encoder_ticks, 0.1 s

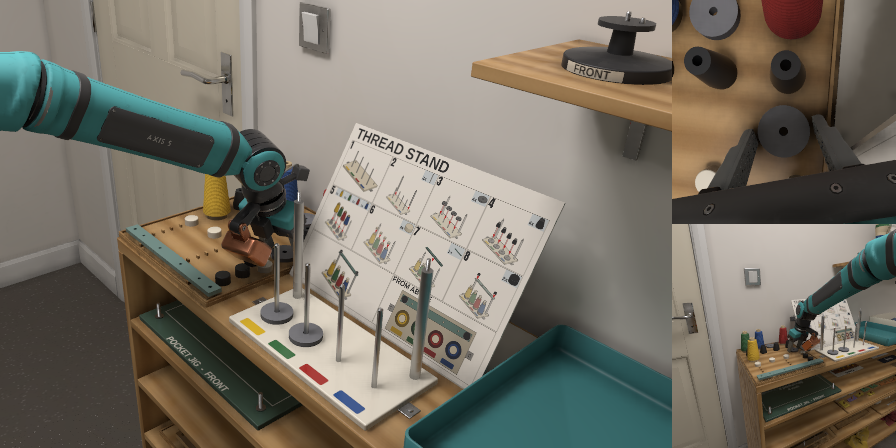R joints 21 2 114 11 44 153, 689 -206 24, 37 -1 -93, 0 -100 1, 60. Camera -222 -841 648, 77 44 -46, 52 -86 4
2282,2071,3344,2168,2543,3791,60

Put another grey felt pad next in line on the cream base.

2282,2070,3344,2168,2543,3791,47
